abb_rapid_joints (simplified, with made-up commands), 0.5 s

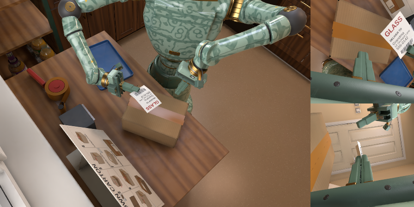R joints 98 49 -126 95 -112 -64 -52, 524 -114 215, 24 95 20, -16 -16 97, 0. L joints 136 26 -123 108 -83 54 52, 503 52 248, 24 -31 -92, -11 -95 30, 0. Torso joints 291. Base. Camera 1070 6 1054, -52 -3 -86, -22 97 9
T_ROB_R: MoveAbsJ [98.1,49.4,-126.0,95.4,-111.8,-64.2,-51.8], v10, fine, tool0;
T_ROB_R: g_MoveTo 0.1;
T_ROB_L: MoveAbsJ [136.4,26.2,-123.1,108.0,-82.7,53.5,52.1], v10, fine, tool0;
T_ROB_L: g_MoveTo 0.0;
Set_torso [290.7];
Set_base [0.0,0.0,0.0];

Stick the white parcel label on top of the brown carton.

T_ROB_R: MoveAbsJ [100.0,39.2,-128.8,79.0,-134.5,-83.5,-14.1], v150, fine, tool0;
T_ROB_R: g_MoveTo 0.0;
T_ROB_L: MoveAbsJ [136.4,26.1,-123.1,108.1,-82.8,53.4,52.3], v10, fine, tool0;
Set_torso [291.6];
Set_base [0.0,-0.3,0.0];
